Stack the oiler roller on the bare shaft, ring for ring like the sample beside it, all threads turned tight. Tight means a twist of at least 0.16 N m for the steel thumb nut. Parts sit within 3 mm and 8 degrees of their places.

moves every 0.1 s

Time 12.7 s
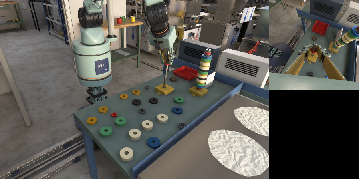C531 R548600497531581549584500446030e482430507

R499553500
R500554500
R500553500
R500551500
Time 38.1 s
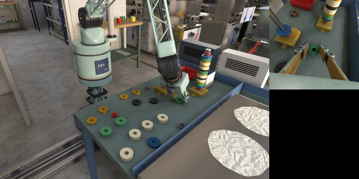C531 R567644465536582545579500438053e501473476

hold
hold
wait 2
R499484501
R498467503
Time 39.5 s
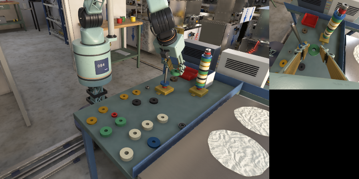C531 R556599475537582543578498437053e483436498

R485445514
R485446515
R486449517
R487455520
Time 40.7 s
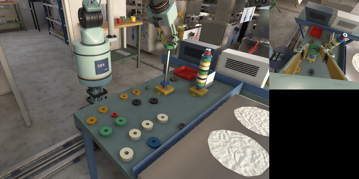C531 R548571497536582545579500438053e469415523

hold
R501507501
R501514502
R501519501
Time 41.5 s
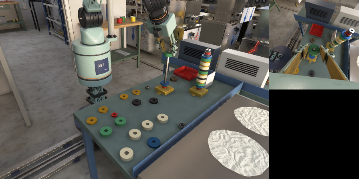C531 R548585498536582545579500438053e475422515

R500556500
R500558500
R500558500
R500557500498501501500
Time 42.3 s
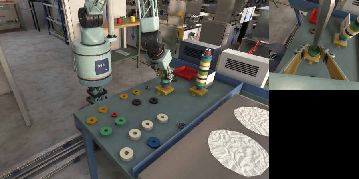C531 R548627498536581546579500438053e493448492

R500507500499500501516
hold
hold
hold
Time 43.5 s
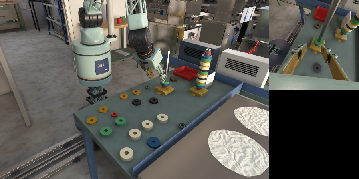C531 R531621488534582546582499442069e479443487

R451501501501480501500
R452506503501479502500
R456521502501482502500
R461532502500488502500
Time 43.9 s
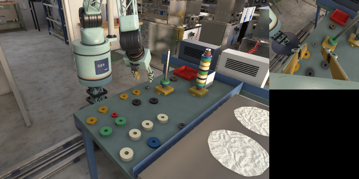C531 R511624488521582554594498465069e473446482

R472534501500493502500
R482527501
R492517501
R497508500
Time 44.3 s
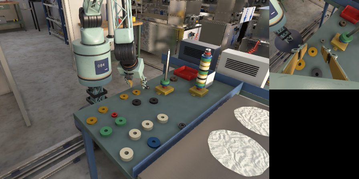C531 R503636488518581555596499470069e473454474

hold
R500500500
hold
hold
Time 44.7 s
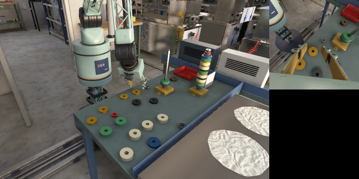C531 R503636489517582555596500471069e473454474

hold
R500510501
R500519501
R500522500
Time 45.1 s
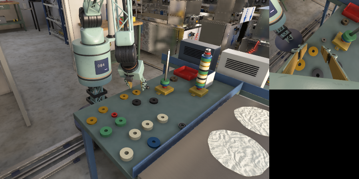C531 R503640489516582555596500471069e475457472

R499517500
R499510500
R500504500
R500500500
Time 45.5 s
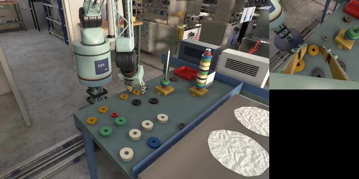C531 R503644489517582555596500471069e476461469

R500500500500500500474
R500501500500500500500
R500500500
hold
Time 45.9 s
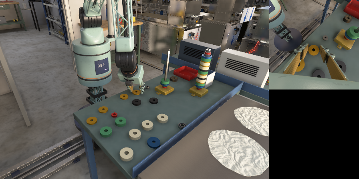C531 R503645489517582555596500471051e476461469

hold
hold
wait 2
R501486500
R503471500500501500500
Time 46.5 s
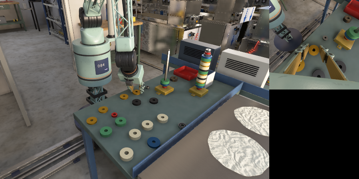C531 R503643489517582555596500471051e475460470

R510457502500503500500
R517453504500506500500
R522451505501507500500
R523451505501508499500
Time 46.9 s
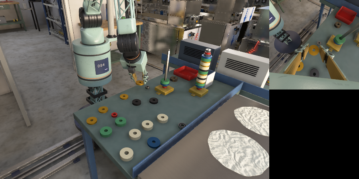C531 R509625490520583552593500464051e473444483

R524452504502508499500
R524452504502508499500
R524452503502508499500
R524452504502508499500
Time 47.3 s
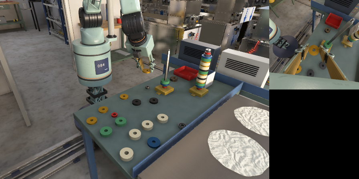C531 R518605492525583550589500454051e470430498

R524452504502508499500
R523452505501508498500
R523452505501508498500
R524453504501508498500
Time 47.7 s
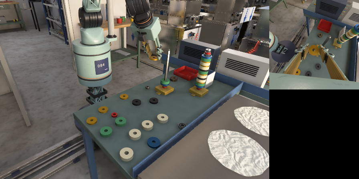C531 R528585494531583546583500444051e466419513

R525457503502507499500
R526463504502506499500
R528477505501505499500
R529490506
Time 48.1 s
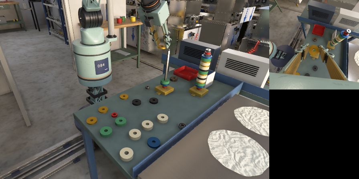C531 R539570495535583544578501437051e464413524

R527502505
R522505504
R513504502
R506502501
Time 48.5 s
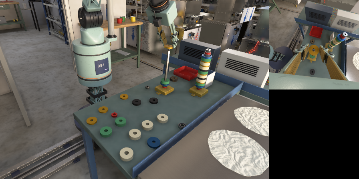C531 R548571497535582544577501437051e469415523

hold
hold
hold
R500506499
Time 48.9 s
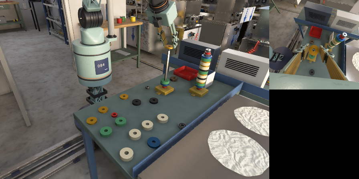C531 R548571497536582544577500436051e469415523

R500513500
R500517500
R500517501
R500523500
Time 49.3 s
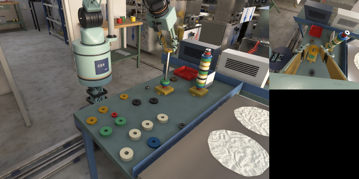C531 R548577497536582544577500436051e471417520

R500532500
R500543500
R500552500
R500556500
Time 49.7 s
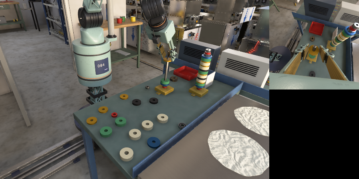C531 R548594497536582545577500437051e479426510

R499556500
R499554500
R500551500
R500540500
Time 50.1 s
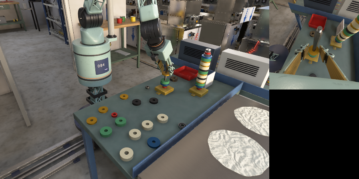C531 R548617497537581545577500437051e488440498

R500528500
R500515500
R500507500499501500514
hold
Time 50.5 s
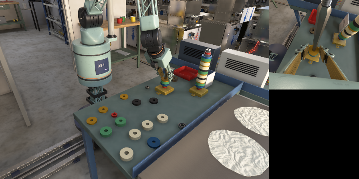C531 R548625497536582545577501437051e492446494

hold
hold
hold
hold
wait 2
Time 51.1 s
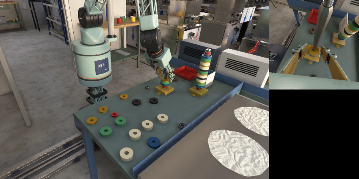C531 R548625497537582544577500436065e492445494

R491496489
R482493477500500500505
R478492463
R481497456
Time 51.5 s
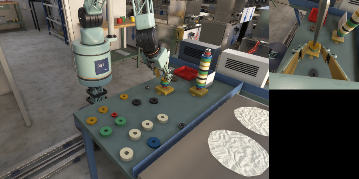C531 R543622489537582544577500436065e485445490

R487504450501499501500
R492510447
R497513447
R497513448499499500500
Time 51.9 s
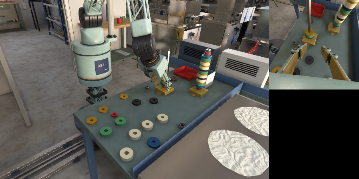C531 R539625469536581546578502437070e481453479

R497513447
R497514447
R497513447
R497513448
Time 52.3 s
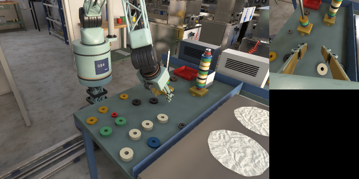C531 R537630447535581546579502438070e478464468

R497513450498500499500
R498512452
R499510461
R499507473
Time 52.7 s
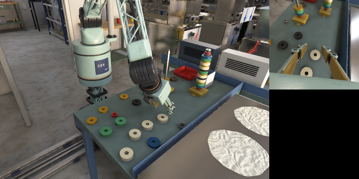C531 R535635428535581547579501439070e475476459

R500504486
R501501494
hold
hold
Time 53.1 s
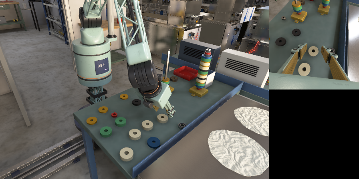C531 R535636424535582546579500438070e475478457

hold
R501510499
R501519499
R501523500
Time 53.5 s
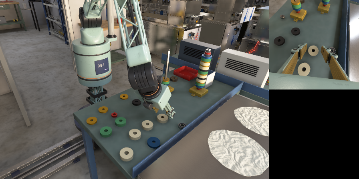C531 R536640424535582545579500438070e475481456

R500517500
R500509500
R500505500
hold
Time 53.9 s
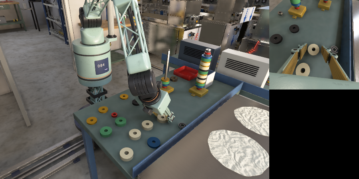C531 R536644424536582545579500438070e476484455

hold
hold
R500500499500500500475
hold
hold
